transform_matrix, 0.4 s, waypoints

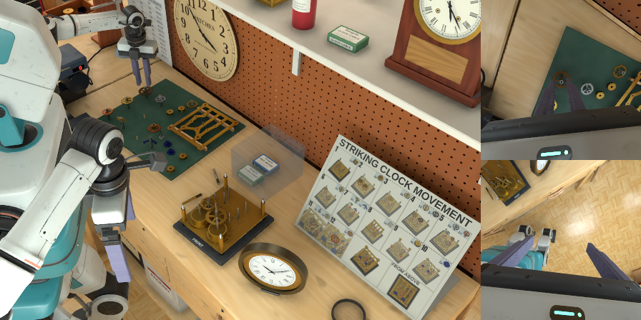R 301 -265 412, 0 0 -100, 0 -100 0, 128. L 255 707 81, 0 0 -100, 96 -29 0, 25. Base. Camera 465 -866 1199, 6 71 -70, 100 -10 -1
right matrix: 1.000 -0.001 0.000 0.301 -0.001 -1.000 0.002 -0.265 0.000 -0.002 -1.000 0.412; gripper: 0.128
left matrix: 0.286 0.958 -0.001 0.255 0.958 -0.286 -0.004 0.707 -0.004 0.000 -1.000 0.081; gripper: 0.025
base: 0.000 0.000 0.000

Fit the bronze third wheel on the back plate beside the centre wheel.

right matrix: 1.000 -0.001 0.000 0.301 -0.001 -1.000 0.001 -0.265 0.000 -0.001 -1.000 0.412
left matrix: 0.286 0.958 0.000 0.257 0.958 -0.286 0.001 0.705 0.001 0.000 -1.000 0.060
